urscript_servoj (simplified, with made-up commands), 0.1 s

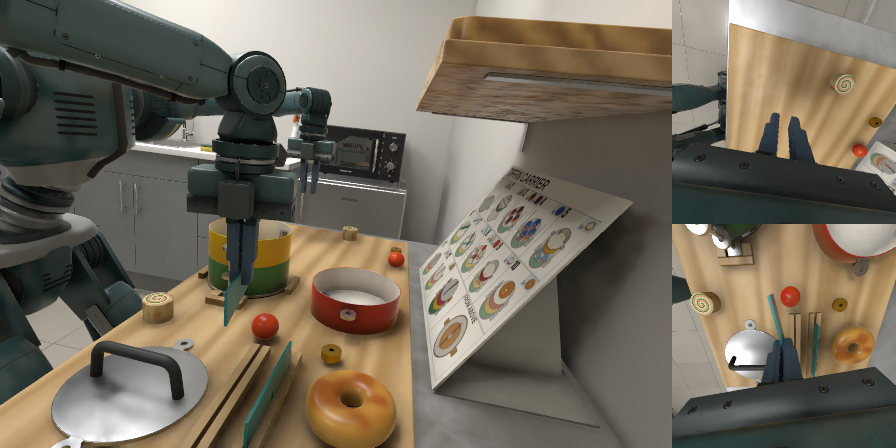R joints 109 44 -112 96 -77 80 -51, 487 -216 947, 1 0 -100, 98 18 1, 2. L joints 100 64 -94 108 96 -92 -46, 434 302 964, 1 0 -100, 100 0 1, 14. Torso joints 354. Base. Camera 650 -600 1127, -14 96 -26, 98 18 11
right: servoj([1.9042, 0.7599, -1.9464, 1.6826, -1.3478, 1.3993, -0.8927])
right: rq_move(250)
left: servoj([1.7467, 1.1084, -1.6488, 1.8821, 1.6675, -1.6139, -0.7954])
left: rq_move(222)
set_torso([0.354])
set_base([0.000, 0.000, 0.0000])

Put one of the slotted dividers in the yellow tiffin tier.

right: servoj([1.9392, 0.6777, -1.8846, 1.7219, -1.2921, 1.4508, -0.9007])
right: rq_move(254)
left: servoj([1.7455, 1.1084, -1.6491, 1.8824, 1.6667, -1.6126, -0.7952])
set_base([0.000, 0.000, -0.0002])
